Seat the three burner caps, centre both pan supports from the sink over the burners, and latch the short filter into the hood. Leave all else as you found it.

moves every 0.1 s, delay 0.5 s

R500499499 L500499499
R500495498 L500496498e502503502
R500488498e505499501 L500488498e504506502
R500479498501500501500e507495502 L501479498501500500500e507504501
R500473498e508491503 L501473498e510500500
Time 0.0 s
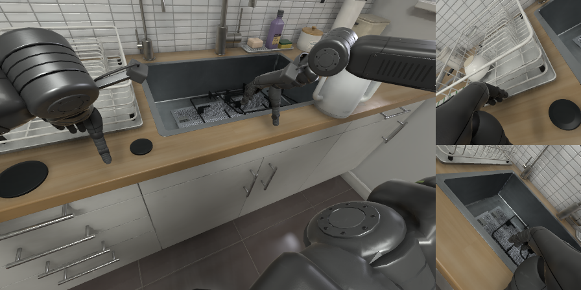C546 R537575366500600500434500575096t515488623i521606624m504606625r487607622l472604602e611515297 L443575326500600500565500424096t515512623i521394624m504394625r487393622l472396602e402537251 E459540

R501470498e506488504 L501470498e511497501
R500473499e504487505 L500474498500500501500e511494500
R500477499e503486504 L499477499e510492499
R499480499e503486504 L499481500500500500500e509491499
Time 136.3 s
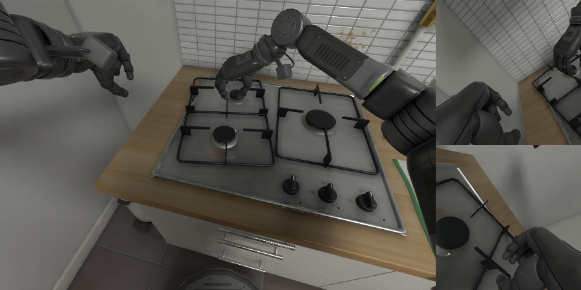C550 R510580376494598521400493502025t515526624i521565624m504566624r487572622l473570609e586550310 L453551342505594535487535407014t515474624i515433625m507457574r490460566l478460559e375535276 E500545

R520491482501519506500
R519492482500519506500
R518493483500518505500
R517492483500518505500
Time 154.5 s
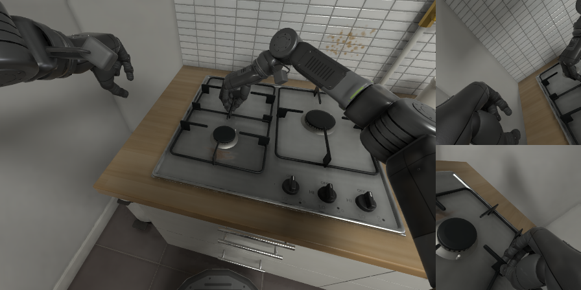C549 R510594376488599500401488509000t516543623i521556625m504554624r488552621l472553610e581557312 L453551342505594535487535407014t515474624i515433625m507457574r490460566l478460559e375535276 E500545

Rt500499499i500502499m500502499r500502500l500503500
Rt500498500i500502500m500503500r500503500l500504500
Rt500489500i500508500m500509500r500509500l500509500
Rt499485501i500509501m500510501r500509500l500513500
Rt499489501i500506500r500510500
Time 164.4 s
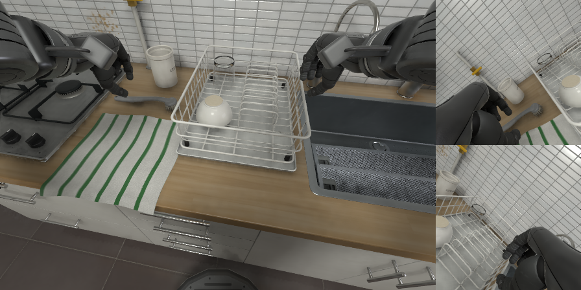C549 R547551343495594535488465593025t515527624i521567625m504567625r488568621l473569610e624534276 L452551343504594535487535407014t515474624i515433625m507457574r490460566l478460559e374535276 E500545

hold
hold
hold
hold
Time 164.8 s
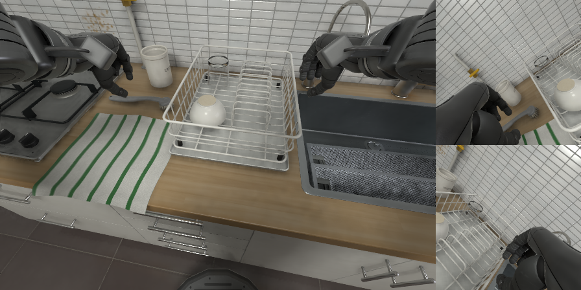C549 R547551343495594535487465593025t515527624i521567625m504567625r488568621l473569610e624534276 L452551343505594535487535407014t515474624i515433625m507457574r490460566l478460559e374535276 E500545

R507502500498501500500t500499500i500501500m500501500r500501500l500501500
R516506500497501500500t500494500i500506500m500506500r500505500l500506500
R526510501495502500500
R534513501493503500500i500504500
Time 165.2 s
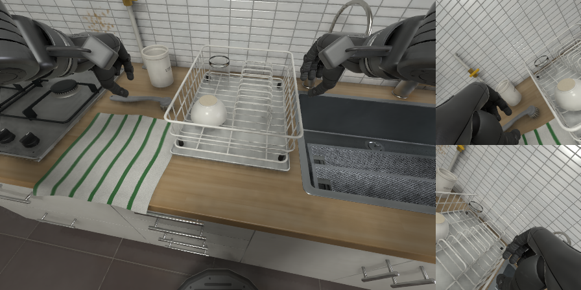C549 R547551343495594535488465593025t515527624i521567625m504567625r488568621l473569610e625534276 L453551343505594535487535407014t515474624i515433625m507457574r490460566l478460559e375535276 E500545

R542516502491504500500
R547519502490504500500
R551520502489504500500
R552521502488504500500
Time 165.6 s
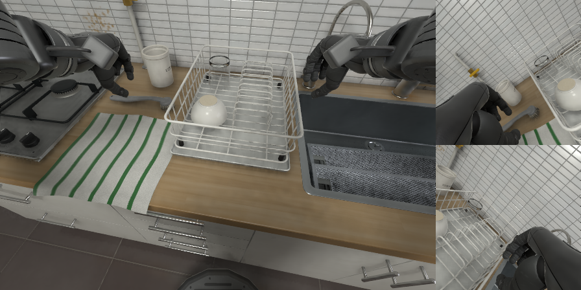C549 R549552343495594533488467593026t515526624i521567625m504567625r488568621l473570610e627535273 L453551343505594535487535407014t515474624i515433625m507457574r490460566l478460559e375535276 E500545

R552521502488504500500
R552521502489504500500
R553522503489505500500
R552522503489505500500
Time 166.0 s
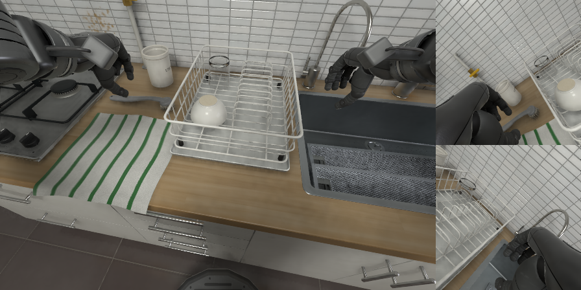C549 R566560344497598521493479597037t515521624i521572625m504573625r488573621l473575610e631540264 L453551343505594535487535407014t515474624i515433625m507457574r490460566l478460559e375535276 E500545

R552521503488504500500e502500497
R552521502488504499500e500499500
R552520503489504499500e499500504
R551522502489505499500e498501508
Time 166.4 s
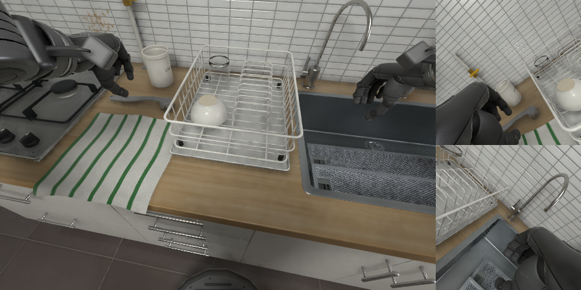C549 R588569344497600505499495600037t515521624i521572625m504573625r488573621l473575610e634544256 L453551343505594535487535407014t515474624i515433625m507457574r490460566l478460559e375535276 E500545

R550522503489505500500
R549523503489504499500
R544527502489504499500
R538532502490504499500
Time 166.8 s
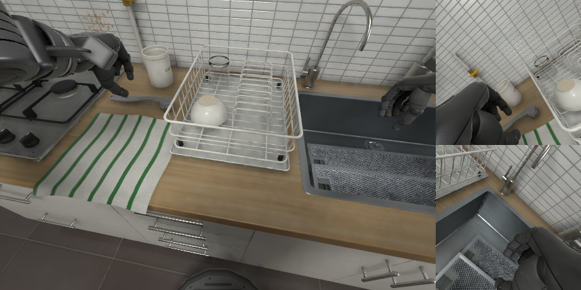C549 R610578345496599488505512599037t515521624i521572625m504573625r488573621l473575610e635544254 L453551343505594535487535407014t515474624i515433625m507457574r490460566l478460559e374535276 E500545

R528538501493503499500
R519542500
R510547500
R505550499
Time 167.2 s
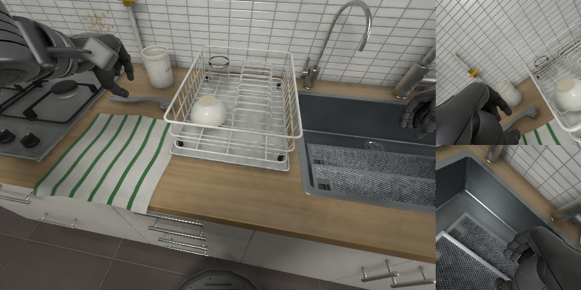C549 R631588346495596472511528595037t515521624i521572625m504573625r488573621l473575610e633545259 L453552343505594535487535407014t515474624i515433625m507457574r490460566l478460559e374535277 E500545

R500546499e498510503
R499539499501500500500
R499529500
R499521499
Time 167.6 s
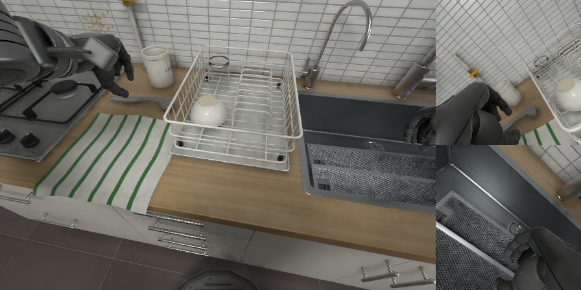C549 R644604346494592462515538591037t515521624i521572625m504573625r488573621l473575610e631548266 L453552343505594535487535407014t515474624i515433625m507457574r490460566l478460559e374535276 E500545

R499510500
hold
R499499499
hold
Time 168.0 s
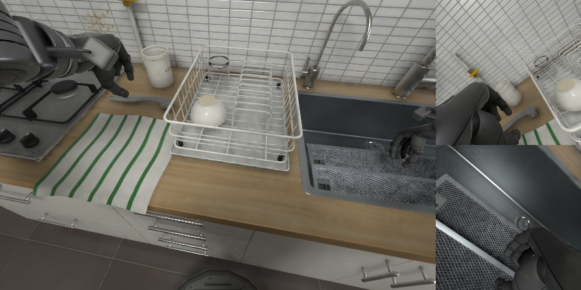C549 R645623346494593462515538591037t515521624i521572625m504573625r488573621l473575610e630553268 L452551343505594535487535407014t515474624i515433625m507457574r490460566l478460559e374535276 E500545

hold
hold
hold
hold
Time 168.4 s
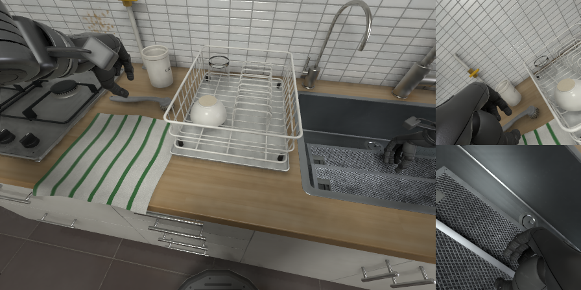C549 R645629346494593463514538591037t515521624i521572625m504573625r488573621l473575610e629556269 L453551343505594535487535407014t515474624i515433625m507457574r490460566l478460559e374535276 E500545

R499497499
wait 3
R498507499
R498515499
R498519498500499500500
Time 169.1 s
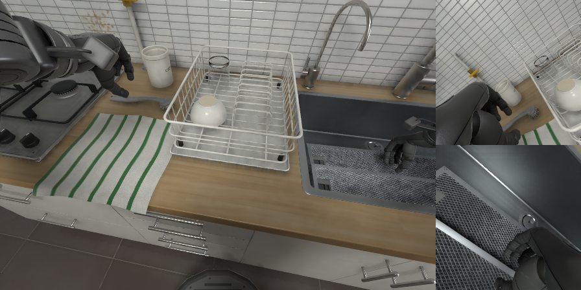C549 R645629346494593463515538591037t515521624i521572625m504573625r488573621l473575610e629556268 L453552343505594535487535407014t515474624i515433625m507457574r490460566l478460559e374535276 E500545

R499518499
R499516499
R499513499
R499509496
R499505493
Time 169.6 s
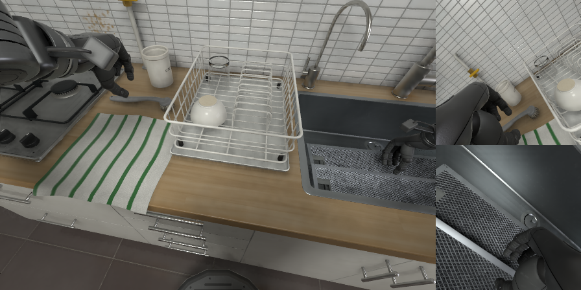C549 R645632346494593463514538591037t515521624i521572625m504573625r488573621l473575610e629557269 L453551343505594535487535407014t515474624i515433625m507457574r490460566l478460559e374535276 E500545

R498501490
R497499488
R497499487
R498499488
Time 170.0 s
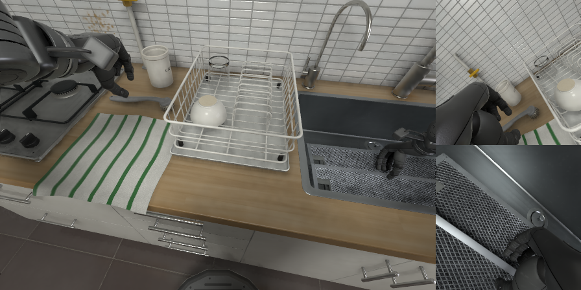C549 R645640346494593463514538592037t515521624i521572625m504573625r488573621l473575610e628560270 L453551343505594535487535407014t515474624i515433625m507457574r490460566l478460559e374535276 E500545

R498499492
hold
R499500495i500496500m501496500
Ri500495500
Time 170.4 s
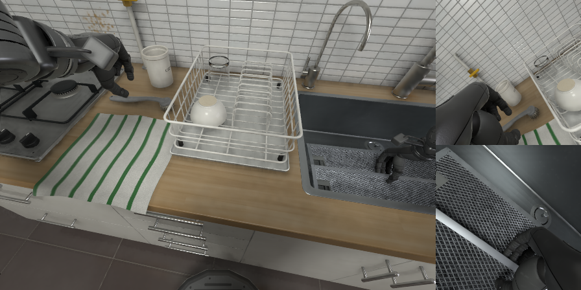C549 R644641342494593463514537592037t515521624i521573625m504573625r488573621l473575610e630559267 L453552343505594535487535407014t515474624i515433625m507457574r490460566l478460559e374535276 E500545

Rm501495499
Ri501493499m500494499
hold
R499497496i500492499m500493499r500498500
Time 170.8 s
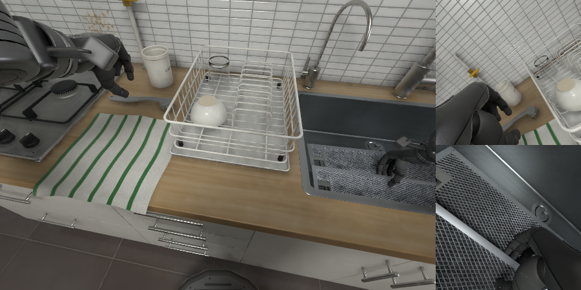C549 R644641340494593464514537592040t515521624i521576626m504576626r488574621l473575610e631559264 L453552343505594535487535407014t515474624i515433625m507457574r490460566l478460559e374535276 E500545

R500494496499501500500i500492499
R500490495m500493499
R499487494i500492498m500493498
R499484493
R499482491i499491498m500492498
R498478488
R498475486
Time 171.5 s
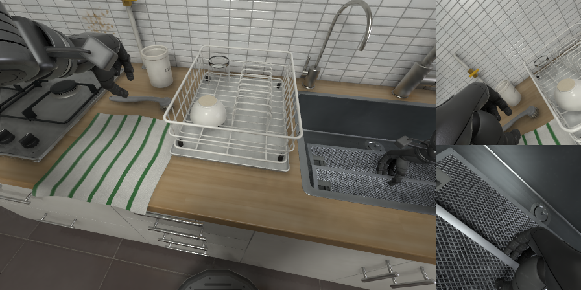C550 R644640340494593464514536592039t515521624i521575626m504574626r488573622l473575610e631558263 L452552343505594535487535407014t515474624i515433625m507457574r490460566l478460559e374535276 E500545

R498473483497500500500i500491499r500501500
R498472481495500500500
R497472478493501501500
R497473475493501501500i500491499
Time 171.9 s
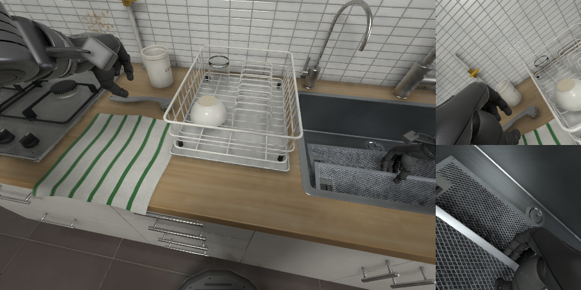C550 R644635340494593465515536592038t515521624i521574625m504573625r488572622l473575610e632556260 L452552343505594535487535407014t515474624i515433625m507457574r490460566l478460559e374535276 E500545

R496474473492500501500m501493499
R496477471492500501500
R496479469492500502500
R496477473493500502500i500501500m500503501
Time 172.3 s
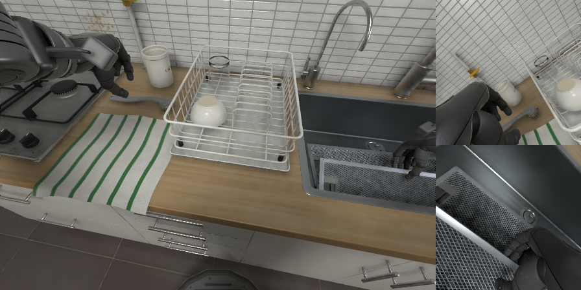C550 R643622336495593464514537592038t515521624i521573625m504573625r488573622l473575610e634552255 L452552343505594535487535407014t515474624i515433625m507457574r490460566l478460559e374535276 E500545

R495479476493500501500i500503501m499506501
R495482478493500501500i500504501
R495485480494500501500i500503500
R496488482495500501500i500503500
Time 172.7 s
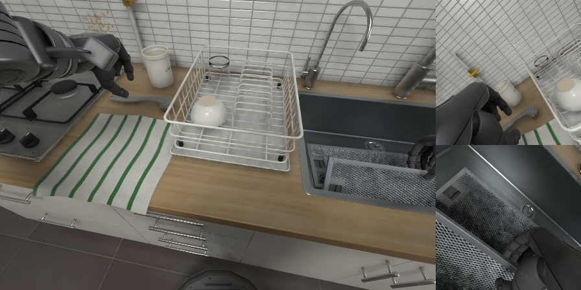C549 R642611327494590456515544589031t515521624i521567625m505567624r487573622l473575610e636550249 L453552343505594535487535407014t515474624i515433625m507457574r490460566l478460559e375535276 E500545

R497491484496500501500
R497492486497500501500i499502500
R497495491i500501500
hold
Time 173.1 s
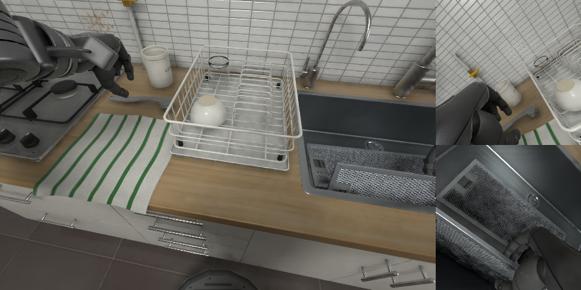C549 R641603317492585449514552584035t515521624i521569625m504571625r487573622l473575610e637549243 L453551343505594535487535407014t515474624i515433625m507457574r490460566l478460559e374535277 E500545

R499499499
Ri500499500
hold
hold
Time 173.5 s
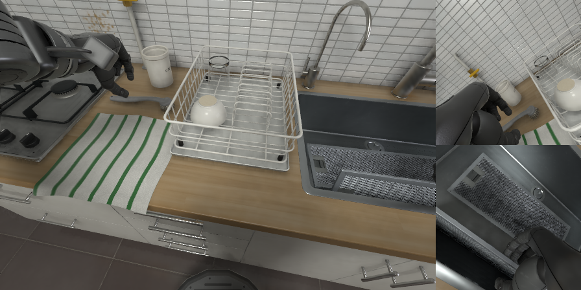C549 R639599310491582444513557581037t515521624i521572625m504572625r487573622l473575610e637548239 L453551343505594535487535407014t515474624i515433625m507457574r490460566l478460559e374535277 E500545

R499500499502500499500t500505500i500495500m500495500r500495500l500496500
R499501499504500499500
R499502498506500499500i500495500r500495500
R499502498506500499500t500504500i500496500m500496500r500495500l500496500
R499502498506500499500t499500500i500499500m501500500l500496500
R499502498507500499500t501511497i500494498m500497499r500498500e501502486
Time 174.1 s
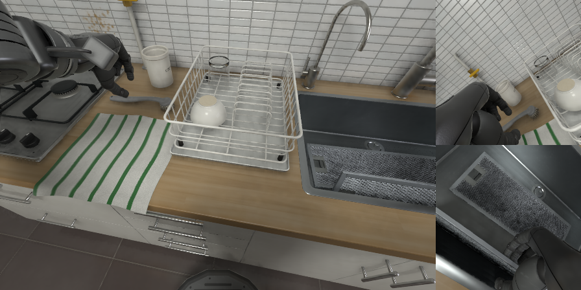C549 R639599309491582444513557581037t515521624i521572625m504572625r487573622l473575610e637548239 L453551343505594535487535407014t515474624i515433625m507457574r490460566l478460559e374535277 E500545

R499502498507500499500t502525492i499487496m500493498
R499502498506500499500t504533486i499482494m500490497
R499502498506500499500t503524490
R499503497506500499500t501512495i500490497m500496499r500493500l500493500
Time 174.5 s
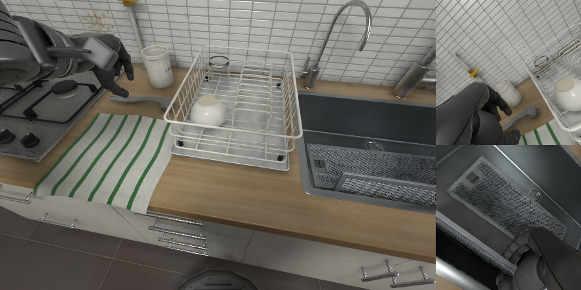C549 R639600308492586450514550585025t515526624i521566625m504566625r488567622l473570610e637548235 L453551343505594535487535407014t515474624i515433625m507457574r490460566l478460559e374535277 E500545

R499504496506500499500t500503500i500494499m500498500e499502485
R499505496506500499500t499495502i500499500m500501501e499505486
R500506497505500499500t499494502i500501501m500502501e498503487
R500506498505500499500t500494502r500501500
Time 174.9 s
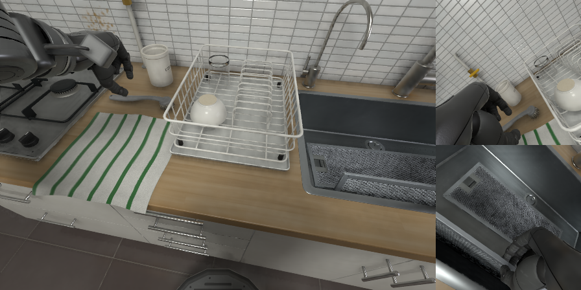C550 R639601308493591459515542590004t516542620i520560624m504561624r488565622l473568610e637547229 L453551343505594535487535407014t515474624i515433625m507457574r490460566l478460559e374535277 E500545

R499505498504500499500i500503501m500502501r500501500
R498502499504500499500t500493502i500504501m500503501r500506500l500506500
R498502498504500499500
R499503498504500500500t500501501i500499501m500498501r500496500l500495500
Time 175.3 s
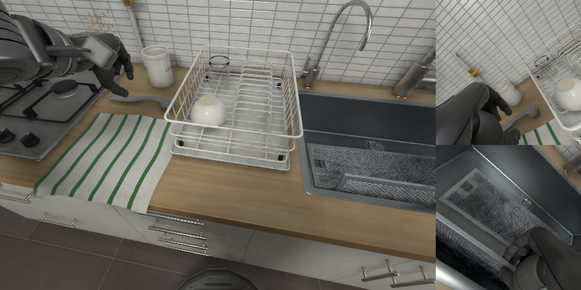C549 R640602308494594466515534593006t516539622i521559624m504560624r487559622l472561610e637548223 L453551343505594535487535407014t515474624i515433625m507457574r490460566l478460559e375535277 E500545

R499503498504500500500t500505500i500495500m500495500r500495500l500494500
R499503499504500499500t500506500r500494500l500494499
Rt500506500i500494500m500494500r500494500l500493499
R499500500t500505500i500495500m500495500r500494500
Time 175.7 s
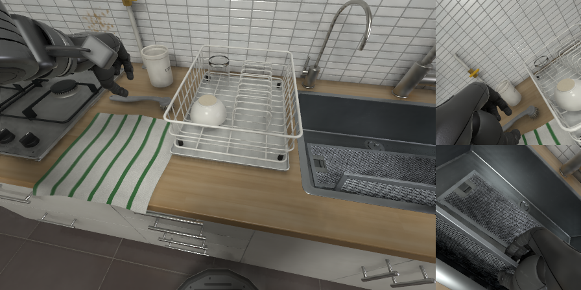C549 R639605307496596473515527595017t515532624i521563625m504564625r487562622l472564610e636548219 L453551343505594535487535407014t515474624i515433625m507457574r490460566l478460559e374535277 E500545

Rt500505500i500495500m500495500r500494500
Rt500500499i500494500m500494500r500499499l501500500
Rt501510497i500495499m500498499r500497499l501499500
Rt503528488i499487494m501494496r501495498
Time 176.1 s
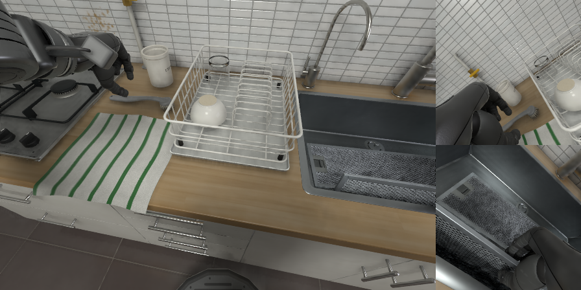C549 R639607307497598479516522596010t515535624i521559625m504560625r487558622l472559609e635549216 L453551343505594535487535407014t515474624i515433625m507457574r490460566l478460559e374535277 E500545

Rt506542476i499480488m501491493r501495498
Rt506545472i499477487m501489493r501493497l501498499
R499499501i499476487m500488494l501497499
Rt506542474
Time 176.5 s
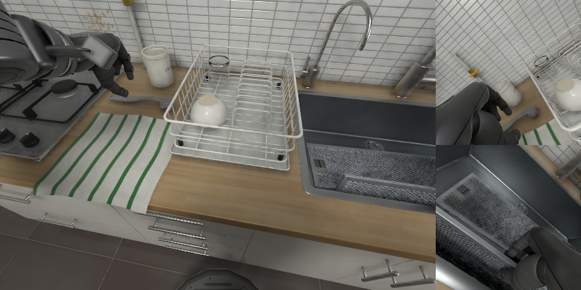C549 R639606307497598479515521596004t515536625i521554626m504554626r487554622l472554609e635549216 L453551343505594535487535407014t515474624i515433625m507457574r490460566l478460559e374535277 E500545

Rr502492497
hold
hold
R500497504502500500500
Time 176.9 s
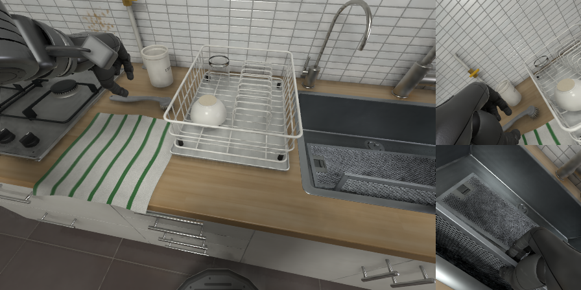C549 R639607307497598479515522596000t515540624i520554625m504554625r487553622l473554609e635549216 L453551343505594535487535407014t515474624i515433625m507457574r490460566l478460559e374535277 E500545

R500493507504499500500
R501489510507498499500
R501487512508497499500
R501485513509496499500
R501485514509496499500t504542474i498474486r500496498
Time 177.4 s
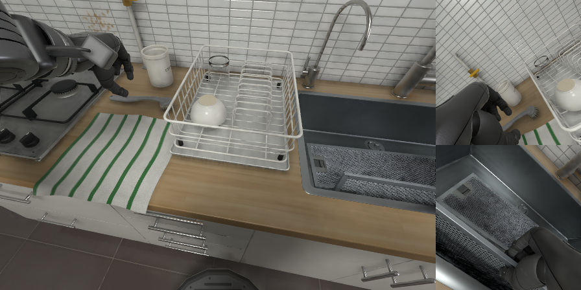C549 R639607307497598479515521597000t515539624i521554625m502554625r488553622l472553609e635549216 L453551343505594535487535407014t515474624i515433625m507457574r490460566l478460559e374535277 E500545

R502485514510496499500
R501485513509496499500
R501483511509496499500
R500480509508496499500t502541474i498472485
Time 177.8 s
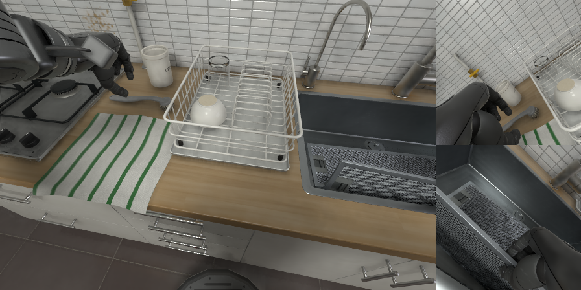C549 R640604311498599487512513598000t517540624i521555626m502552624r488550621l473551608e635549215 L453551343505594535487535407014t515474624i515433625m507457574r490460566l478460559e374535277 E500545

R499473507507498499500
R498466505505499500500
R497457504504500500500e501504504
R496451503504500500500
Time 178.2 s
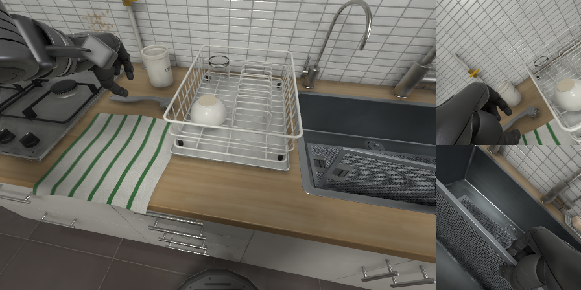C549 R641598317500600500506500600000t518540624i521556626m502552624r488549621l473551608e635549215 L453551343505594535487535407014t515474624i515433625m507457574r490460566l478460559e374535277 E500545

R496445502505500500500
R496443501505501500500
R496443502505501500500
R496443502504500500500t501541475r500498499
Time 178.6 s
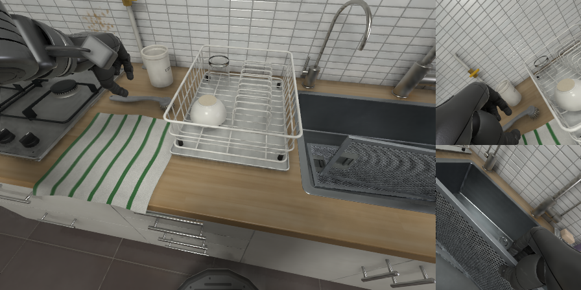C549 R641588320500600510502490599000t517541624i521556626m502552624r488549620l473551608e635550214 L452551343505594535487535407014t515474624i515433625m507457574r490460566l478460559e374535277 E500545

R496442502504500500500
R496443502505500500500
R495442502505501500500
R494443502505501500500
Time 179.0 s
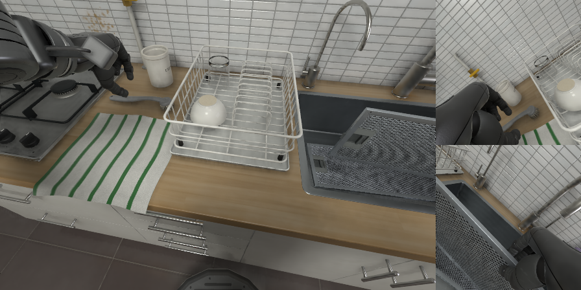C549 R640567321501599516503484599000t517541624i521556626m502552624r488549620l473551608e635550217 L452551343505594535487535407014t515474624i515433625m507457574r490460566l478460559e374535277 E500545

R490449503505500499500
R484455503505500499500t500540475i498471484m503489494r501497499
R475465504504500500500
R465474505503500500500
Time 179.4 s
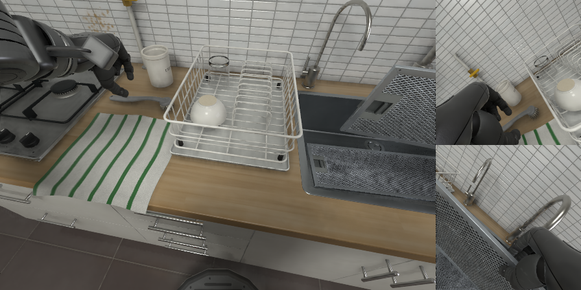C549 R639547322501598522503478598000t517541624i521556626m502552624r487549621l473551608e637548225 L453551343505594535487535407014t515474624i515433625m507457574r490460566l478460559e374535277 E500545

R455484507m501490495r501496498
R448492508501499500500e497492514
R444496508501499500500e497491513
R444497507502499500500
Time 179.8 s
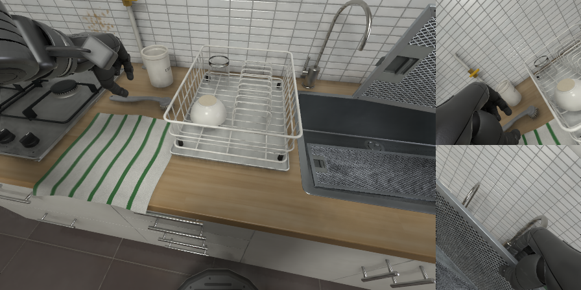C549 R636525323501596529504471596000t517541624i521556626m502552624r487550621l473551608e637544238 L452551343505594535487535407014t515474624i515433625m507457574r490460566l478460559e374535277 E500545

R443498508
R442498508501499500500
R443498508501499500500
R443497508502499501500e487483530
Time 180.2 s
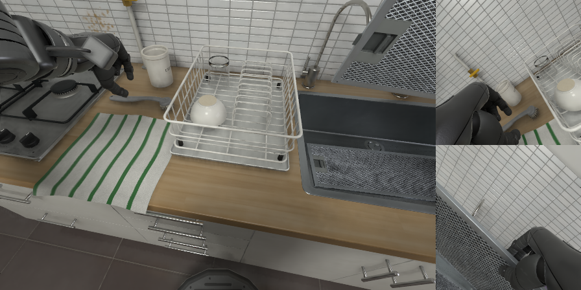C549 R619516326501595532503468595000t517541624i521556626m505553625r488550621l473551608e636541246 L452551343505594535487535407014t515474624i515433625m507457574r490460566l478460559e374535277 E500545

R443497508502499501500e484480531
R444497507t499540475
R448498506501499500500
R454499506501499500500
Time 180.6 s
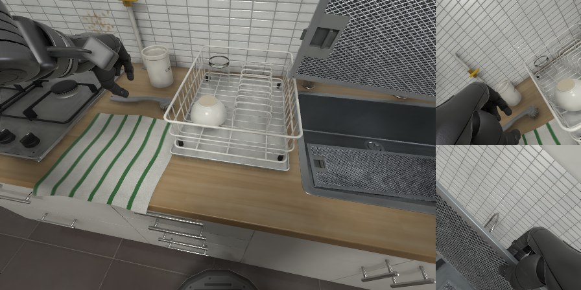C549 R596516329501594534502466594000t517541624i521556626m505553625r488550621l473551608e634536255 L453551343505594535487535407014t515474624i515433625m507457574r490460566l478460559e374535277 E500545

R461498505
R468498504501499500500
R475498502
R481498501
